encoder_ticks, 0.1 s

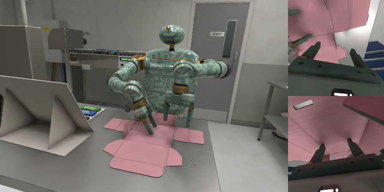R joints 79 17 -70 69 113 -86 -19, 578 -4 18, 0 51 -86, -100 0 0, 72. L joints 104 14 -94 58 121 -99 52, 644 108 101, 16 -2 -99, 38 92 4, 95. Torso joints 299. Base. Camera 1331 143 400, -93 -24 -28, -27 96 4
2941,2240,1251,2838,3333,1064,1833,72,3230,2210,975,2710,3422,918,2638,95,299,0,0,2048

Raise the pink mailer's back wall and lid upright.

2933,2234,1246,2830,3320,1073,1828,72,3211,2200,1010,2684,3416,892,2456,110,298,0,0,2048
